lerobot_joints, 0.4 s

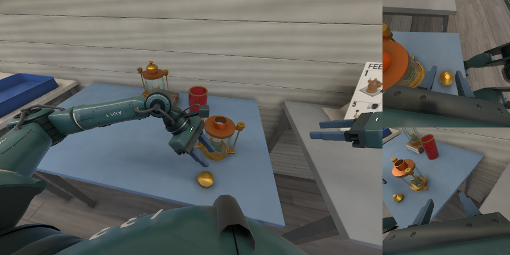R joints 24 71 -14 110 -81 62 -28, 485 -298 193, 49 58 -65, 76 -65 0, 63. L joints 67 45 -72 121 -83 63 -35, 356 24 137, -10 -65 -75, -97 22 -6, 45. Torso joints 359. Base. Head 13 44. Camera 109 18 490, 70 16 -70, 22 -98 0
{"right_j1.pos": 24.4, "right_j2.pos": 70.9, "right_j3.pos": -13.6, "right_j4.pos": 109.9, "right_j5.pos": -81.0, "right_j6.pos": 61.8, "right_j7.pos": -27.9, "right_grip.pos": 57, "left_j1.pos": 67.4, "left_j2.pos": 45.2, "left_j3.pos": -72.1, "left_j4.pos": 120.7, "left_j5.pos": -83.4, "left_j6.pos": 62.5, "left_j7.pos": -35.2, "left_grip.pos": 41, "t1.pos": 358.6, "forward.pos": 0.0, "left.pos": 0.0, "turn_left.pos": 0.0, "pan.pos": 12.8, "tilt.pos": 44.0}

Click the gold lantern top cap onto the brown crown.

{"right_j1.pos": 24.4, "right_j2.pos": 70.9, "right_j3.pos": -13.6, "right_j4.pos": 109.9, "right_j5.pos": -81.1, "right_j6.pos": 61.8, "right_j7.pos": -27.9, "right_grip.pos": 57, "left_j1.pos": 57.5, "left_j2.pos": 52.8, "left_j3.pos": -73.3, "left_j4.pos": 125.7, "left_j5.pos": -89.0, "left_j6.pos": 50.4, "left_j7.pos": -30.7, "left_grip.pos": 41, "t1.pos": 358.7, "forward.pos": 0.1, "left.pos": 0.0, "turn_left.pos": 0.0, "pan.pos": 12.8, "tilt.pos": 44.0}
